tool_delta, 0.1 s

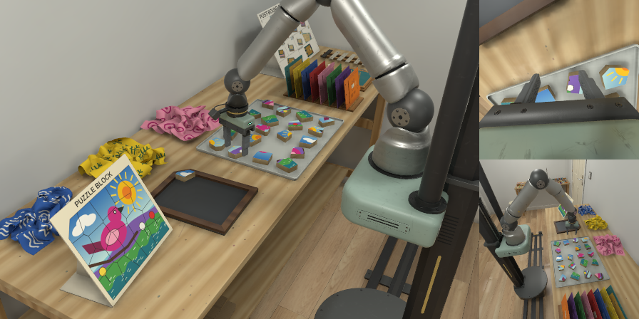R -2 785 1320, -1 100 0, -71 -1 70, 67. Base. Camera 1651, 1 53 85, 100 -1 0

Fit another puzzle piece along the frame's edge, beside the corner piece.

R444483500500500499500
